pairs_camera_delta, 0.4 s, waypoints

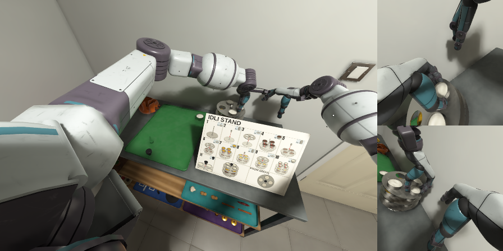R 501 -114 754, -6 57 82, -27 -80 54, 119, tips 21 -14 152, 30 130 154, 6 130 154. L 344 -125 839, -4 72 69, -41 62 -67, 46, tips 22 -26 153, 34 -92 155, 9 -92 154. Base. Head 42 43. Camera 630, 0 -73 -69

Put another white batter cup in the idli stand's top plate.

R: position x=+0 y=+0 z=+0 thumb thumb_x=+0 thumb_y=+0 thumb_z=+0 index index_x=+0 index_y=+0 index_z=+0 middle middle_x=+0 middle_y=+0 middle_z=+0 | L: position x=+1 y=+1 z=+1 rotation rx=+0.3 ry=-1.1 rz=+1.1 grip=-14 thumb thumb_x=+1 thumb_y=-14 thumb_z=-3 index index_x=-1 index_y=+8 index_z=-1 middle middle_x=-1 middle_y=+7 middle_z=-2 | base forward=+0 left=+0 turn_left=+0.0 | head pan=+0.0 tilt=-0.1
